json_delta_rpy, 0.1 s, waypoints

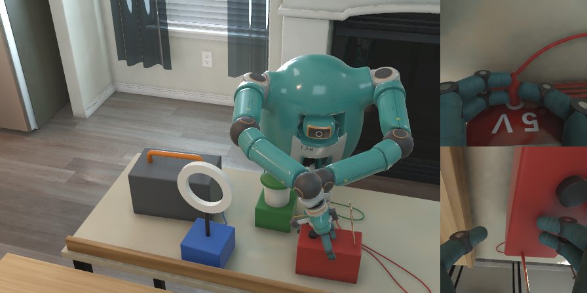R 651 -68 949, 3 34 -94, -100 10 0, 58, tips 0 -40 137, 12 33 135, -12 38 139. L 528 -79 852, 4 0 -100, 39 92 1, 5, tips 0 12 128, 12 -10 131, -12 -10 131. Base. Camera 1704 -395 2019, -83 2 -56, 4 100 -3

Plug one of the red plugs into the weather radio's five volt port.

{"right": {"position": {"x": 2.9, "y": -1.1, "z": -13.9}, "rotation": {"roll": -0.2, "pitch": -0.8, "yaw": 0.0}, "grip": 0.51, "thumb": {"thumb_x": 0.0, "thumb_y": 0.1, "thumb_z": 0.1}, "index": {"index_x": 0.0, "index_y": 12.2, "index_z": 8.9}, "middle": {"middle_x": 0.0, "middle_y": -0.1, "middle_z": 0.1}}, "left": {"position": {"x": 6.9, "y": -1.0, "z": 0.2}, "rotation": {"roll": -0.1, "pitch": -0.2, "yaw": 0.1}, "grip": 0.00, "thumb": {"thumb_x": 0.0, "thumb_y": -17.8, "thumb_z": -11.3}, "index": {"index_x": 0.0, "index_y": 15.3, "index_z": -10.0}, "middle": {"middle_x": 0.0, "middle_y": 17.1, "middle_z": -10.2}}, "base": {"forward": 0.1, "left": 0.3, "turn_left": 0.0}}
